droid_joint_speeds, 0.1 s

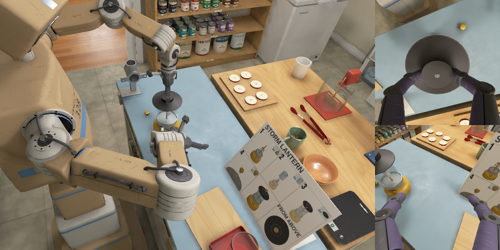R joints 98 49 -121 128 -22 -41 -156, 451 -171 259, 66 38 -64, 50 -86 0, 118, tips 0 -68 146, 0 67 146. L joints 103 -5 -121 57 -69 28 44, 472 99 229, 0 0 -100, 35 94 0, 48, tips 0 32 146, 0 -32 146. Torso joints 693. Base. Camera 100 -731 1059, 34 58 -74, 90 -43 8

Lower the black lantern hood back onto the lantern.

[0.00, 0.00, 0.00, 0.00, 0.00, 0.00, 0.00, 0.06, 0.000, 0.000, 0.000, 0.000, 0.000, 0.000, -0.09, -0.02, -0.04, -0.04, 0.06, -0.04, -0.04, 0.74, 0.000, 0.000, 0.000, 0.000, 0.000, 0.000, 0.000, 0.000, 0.000, 0.00]
